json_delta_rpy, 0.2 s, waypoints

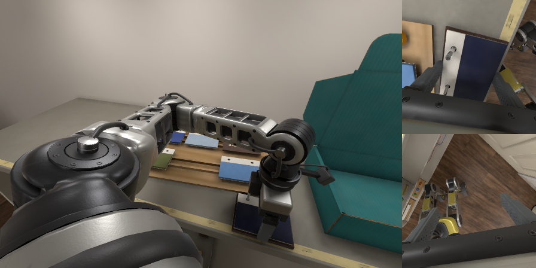R 252 -315 329, 0 0 -100, 0 -100 0, 110. L 326 178 22, 0 0 -100, -76 -65 0, 90. Base. Head 57 34. Camera 88 74 392, 45 69 -56, 84 -55 0

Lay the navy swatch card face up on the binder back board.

{"right": {"position": {"x": 0.1, "y": 0.1, "z": 0.0}}, "left": {"position": {"x": 0.1, "y": 0.0, "z": -1.0}, "grip": 0.94}}
